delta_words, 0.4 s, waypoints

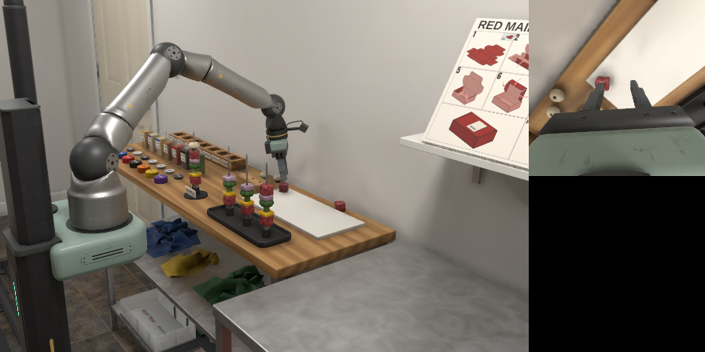R 66 568 1751, 17 99 -2, -9 -1 -100, 49. Base. Camera 1532, 0 31 95, 100 0 0

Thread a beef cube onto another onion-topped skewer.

R right 1 down 7 away 33 cw 4 tipright 2 B500500500
